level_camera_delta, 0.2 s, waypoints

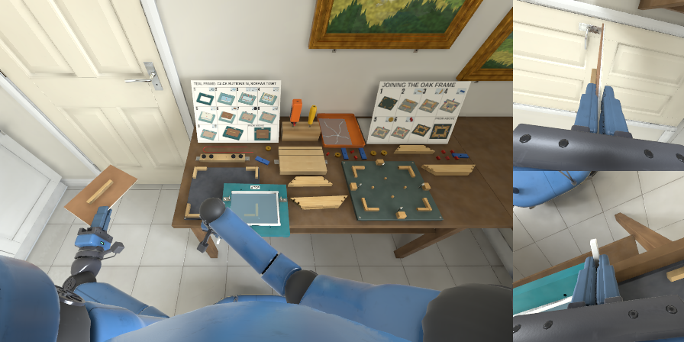R -136 813 283, -4 100 4, -98 -5 20, 6. L -502 677 311, -9 1 100, 1 100 -1, 10. Base. Head 0 55. Camera 856, 0 82 57, 100 0 0

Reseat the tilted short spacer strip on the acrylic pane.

R502482502500500500494 L500500500500500500490 B500500500 E499500
